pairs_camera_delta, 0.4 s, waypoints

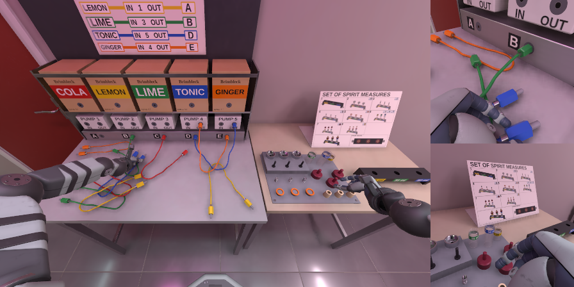R 413 129 517, -37 17 91, 82 -40 41, 17, tips 13 19 105, 13 59 105, 6 36 62, -8 34 56. L -391 83 815, 44 7 90, 89 11 -44, 9, tips 13 -24 105, 13 -54 105, 5 -37 63, -8 -34 55. Base. Head 0 45. Camera 649, 0 -71 -71

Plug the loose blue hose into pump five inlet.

R: position x=+0 y=+0 z=+0 rotation rx=-0.1 ry=+0.1 rz=-0.1 grip=-1 thumb thumb_x=+0 thumb_y=+0 thumb_z=+0 index index_x=+0 index_y=+1 index_z=+0 middle middle_x=+0 middle_y=+0 middle_z=-1 ring ring_x=+0 ring_y=+0 ring_z=+0 | L: position x=+0 y=+4 z=+1 rotation rx=-0.5 ry=+0.1 rz=-0.1 grip=-9 thumb thumb_x=+3 thumb_y=-27 thumb_z=-11 index index_x=+4 index_y=+25 index_z=-11 middle middle_x=+0 middle_y=+0 middle_z=-3 ring ring_x=+0 ring_y=+0 ring_z=-2 | base forward=+0 left=+0 turn_left=+0.0 | head pan=+0.2 tilt=-0.1
